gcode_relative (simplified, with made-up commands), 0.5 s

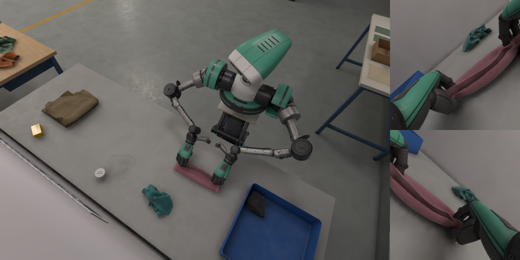R 527 -133 22, 30 2 -95, 95 8 30, 7, tips 17 39 122, 21 61 125, 4 61 125, -12 56 122, -27 58 109. L 525 71 23, 28 -4 -96, -95 12 -29, 6, tips 16 -39 123, 21 -60 125, 4 -60 125, -13 -55 122, -27 -57 109. Base. Camera 987 130 1161, -52 -24 -82, -49 87 5

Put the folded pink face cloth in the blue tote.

T1 G91 G1 X9.1 Y0.1 Z35.6 A0.3 B-4.2 C0.1 S0.0
T1 M100 (little) 0.0 -0.9 0.0
T2 G91 G1 X9.5 Y-0.2 Z35.2 A-0.4 B-4.8 C0.0 S0.0
T2 M100 (index) -0.4 1.0 0.1
T2 M100 (middle) -0.4 0.9 -0.3
T2 M100 (ring) 0.0 1.2 0.3
